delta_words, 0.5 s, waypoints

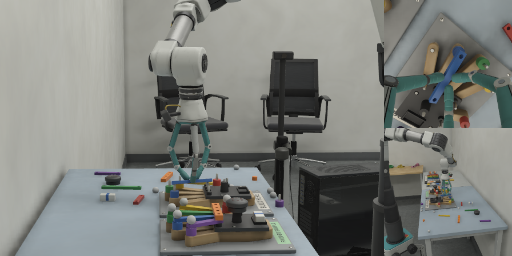R 1 375 1527, 1 100 4, -19 -4 98, 13, tips 0 -14 198, 10 7 198, -10 7 198. Base. Camera 458, 0 16 99, 100 0 0

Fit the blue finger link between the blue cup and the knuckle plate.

R down 11 away 1 tipaway 0 close 13t500503499i498498499m502498499 B500500500
